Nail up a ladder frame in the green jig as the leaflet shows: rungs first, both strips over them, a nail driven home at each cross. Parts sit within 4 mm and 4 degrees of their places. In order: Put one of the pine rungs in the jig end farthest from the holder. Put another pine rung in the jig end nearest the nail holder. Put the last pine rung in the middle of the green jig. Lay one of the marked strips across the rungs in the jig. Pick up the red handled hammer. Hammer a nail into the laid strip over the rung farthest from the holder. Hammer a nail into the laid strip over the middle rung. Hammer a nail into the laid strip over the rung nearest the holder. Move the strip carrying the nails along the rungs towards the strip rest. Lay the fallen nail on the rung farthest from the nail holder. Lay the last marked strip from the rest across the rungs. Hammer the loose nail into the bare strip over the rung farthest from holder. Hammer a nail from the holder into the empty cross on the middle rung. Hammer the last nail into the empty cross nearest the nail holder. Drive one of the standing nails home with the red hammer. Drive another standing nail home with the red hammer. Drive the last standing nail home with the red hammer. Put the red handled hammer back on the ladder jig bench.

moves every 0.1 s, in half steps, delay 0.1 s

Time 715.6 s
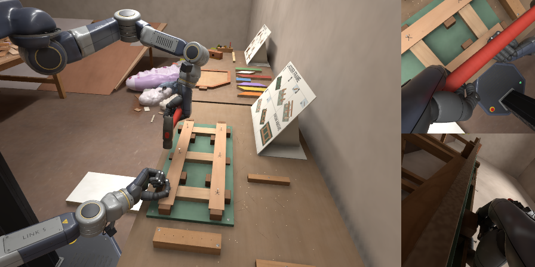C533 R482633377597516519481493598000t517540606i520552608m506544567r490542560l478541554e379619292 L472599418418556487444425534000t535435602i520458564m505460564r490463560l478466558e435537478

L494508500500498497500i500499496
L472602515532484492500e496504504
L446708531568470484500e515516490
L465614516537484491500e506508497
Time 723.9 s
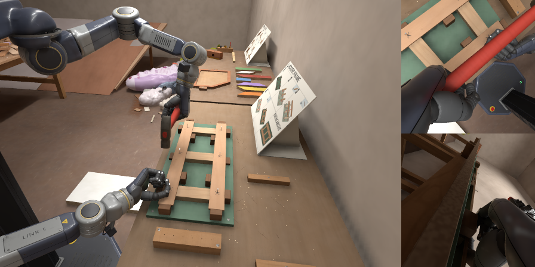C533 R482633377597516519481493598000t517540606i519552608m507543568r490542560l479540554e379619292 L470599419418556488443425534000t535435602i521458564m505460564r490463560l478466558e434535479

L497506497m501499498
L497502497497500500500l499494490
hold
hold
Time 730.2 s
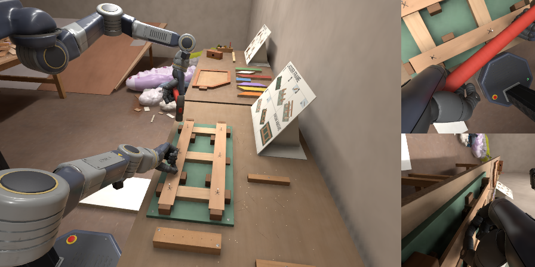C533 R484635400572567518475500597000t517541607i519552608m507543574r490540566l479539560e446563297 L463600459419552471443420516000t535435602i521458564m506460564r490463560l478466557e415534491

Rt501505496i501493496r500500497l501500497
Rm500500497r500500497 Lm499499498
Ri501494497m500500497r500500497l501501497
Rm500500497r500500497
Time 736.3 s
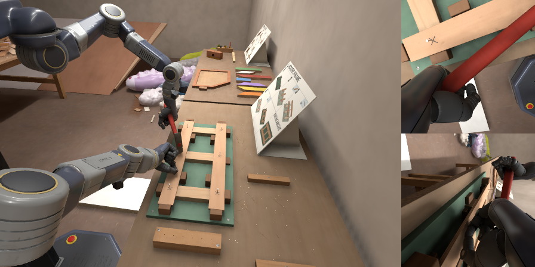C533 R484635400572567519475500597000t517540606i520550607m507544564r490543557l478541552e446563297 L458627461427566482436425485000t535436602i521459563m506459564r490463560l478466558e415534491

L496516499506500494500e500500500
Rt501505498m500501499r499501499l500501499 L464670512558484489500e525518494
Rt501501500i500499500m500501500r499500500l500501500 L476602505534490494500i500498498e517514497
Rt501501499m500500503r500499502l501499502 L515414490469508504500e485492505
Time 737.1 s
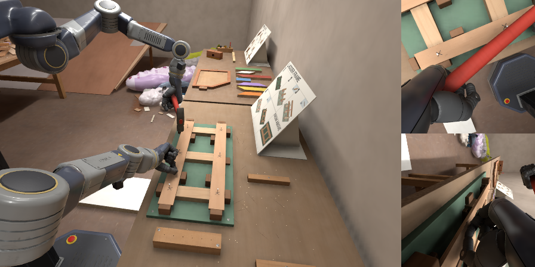C533 R484635400572567518475500597000t517539606i520550607m507544566r490542559l478541553e446563297 L462612460424561476437422500000t535435602i520458564m506460564r490463560l478466557e413531491

Rm500500497r500501497 L496510496501500496500e500502500
Rl500501498 L522368488455512507500e478486506
Rm500501498 L529336487446516510500e490500504
Rr500500499l500501499 L506466494489504500500r500493492l500493490e493520507
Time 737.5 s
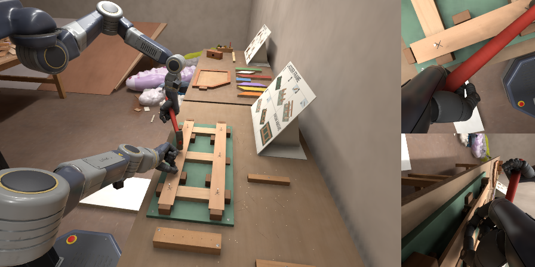C533 R485635400572567519475500597000t517540606i521550607m507544564r490543557l478541552e446563297 L460618461425562478437422494000t535435602i520457564m506460564r490463560l478466557e413532491

Rt501504498i500497498m500501498r500501498l500501498 L473620508541488492500e503532506
Rt500501500i499499500m500500501r500500499l501500500 L462672511556484490500e521532498
Ri499500500m500499502r500499502l501499502 L493528499507498496500i501499497e503506500
Rt501501499m500499504r500499503l501498503 L527358489451512508500e483482503
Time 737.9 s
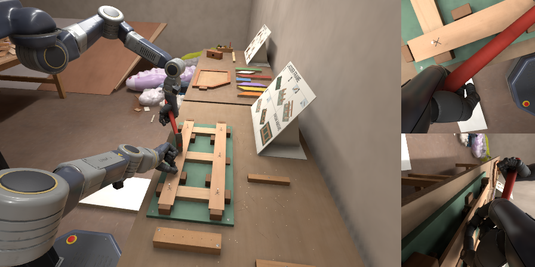C533 R484635400572567518476500597000t517540606i520550607m507545563r490543556l478542550e446563297 L458631462427567485436426480000t535435602i520458563m506460564r491464559l478466557e415537491

Rr500499503 L528348488451514508500r499493493e496482499
Rm500500502l500499502 L496516496506500494500e503504500
Rm500500502r500499502 L464672512558484489500i500499497e524524495
Rt501505498i501497499m500500501r500500501 L479588505528492494500m499499499e514512497
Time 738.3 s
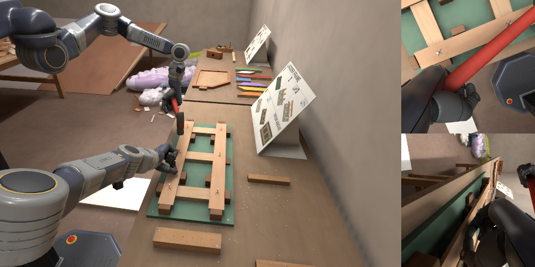C533 R484635400572567518476500597000t517539606i519551606m507544567r490542559l478540554e446563297 L461616461425562478437423495000t535435602i521458563m506460564r491463560l478466557e412535492

Rt501506497i501495498m500500499r500501499l501501499 L520394488463510504500r499493493e486486503
Rm500500497r500501497l501501498 L531330488444516510500e489480500
L504478493491504497500m500499498e501496499
Rt501507498i500495498m500500497r500501497l500501498 L468656511554486490500i499499497r499493493e520522497
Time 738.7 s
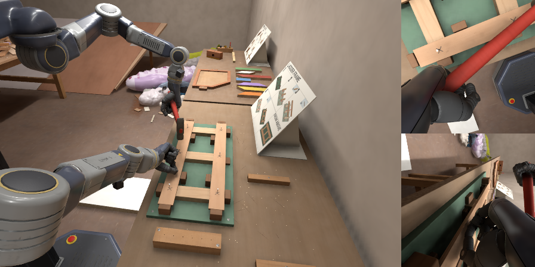C533 R485635400572567519475500597000t517540605i520550606m507544566r490542559l479541553e446563297 L462610460423559475438421502000t535435602i521458564m505460564r490463560l478466557e413534492

Rm500501498 L472620506539488493500e517518497
R499504499 L512432490475506501500m501499498e489492503
L532324487441516510500e487482502
Rt501504498i501496498m500500499r499501499l500501499 L510442493480506500500e497494500
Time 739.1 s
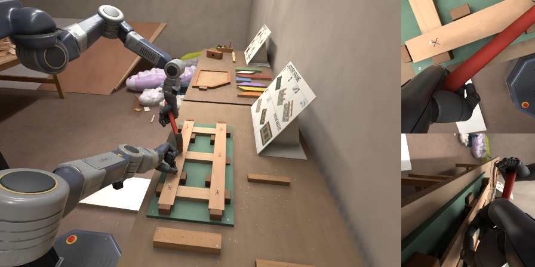C533 R484635400572567518475500597000t517540606i519550607m507545563r490543556l478542551e446563297 L459622461426564480437423490000t535435602i520457564m505459564r490463560l478466557e413535492

Rt501501499i501499500m500500501r499500500l500500501 L473630508545488490500e513516498
Rm500499502r500499502 L466648509549486492500i501499497e525520494
Rm500499503r500498503l501499503 L504472493487504499500i501499497e497494500
Rm500499503r500499503l501499502 L532326487441516510500e484480502
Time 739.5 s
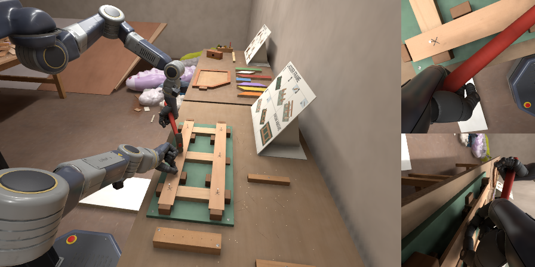C533 R485635400572567518476500597000t517539606i520550607m507545564r490543557l478542552e446563297 L458630462428567484436426481000t535435602i520458563m506460564r490464560l478466557e415536491

Ri499500500m500500503l501499502 L517406491469510504500e494490500
Rt500502499 L479596505532492492500e510510498
L462668511556484490500e528524494
Rt501503499i501498500r500499501 L496512496503500497500e500500500
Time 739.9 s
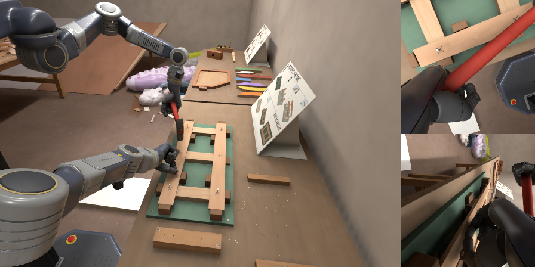C533 R484635400572567518476500597000t517539606i519551606m507544567r490542560l479540554e446563297 L460622461426564480437423490000t535435602i521458563m506460564r490463560l478466557e414534491

Rt501505497i501496498m500500499r500500499 L529340487445516508500i500498498e482486505
Rt501506497i501495498m500500498r500501498l500501498 L524372490e492486500
Rm500500497r500501497 L489552500517496494500e503504500
Rm500500497l500501498 L462676511561482489500m499499498e528524494
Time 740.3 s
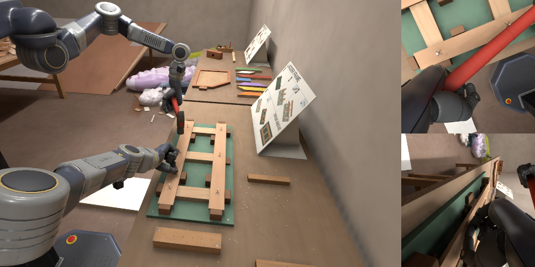C533 R485635400572567518476500597000t517540605i520550606m507544567r490542559l479541554e446563297 L462610460424560475438422503000t535435602i521458564m506460564r490463560l478466557e413533491

Rt501506498i500495498m500501498r500501498 L483566500521494495500l499493491e511508497
Ri500495498m500501498l500500499 L522382488459512505500e482486505
Rl500500499 L531330488445516511500e487484502
Rr500500499 L503476494491502497500m500500498l500493490e497496500
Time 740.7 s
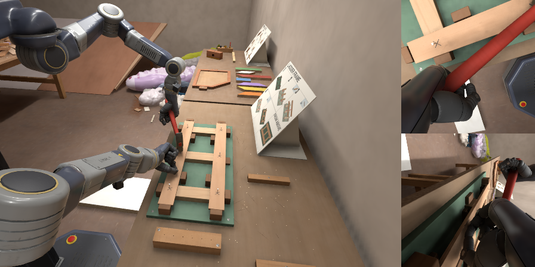C533 R484635400572567519475500597000t517540606i520550607m507545563r490543557l478542552e446563297 L460620461425563479438422492000t535435602i521457565m505459564r490463560l478466557e414534491

Rt501501499i500499500 L469648509549486489500e517516497
Rm500499502r500499501l501500501 L470630508544488492500i500499497e525518494
Rm500499503r500499503l501499502 L510452493483506500500m501499498e493494502
Ri501500500m500499504r500499503l501499503 L532324487441516510500e483482503
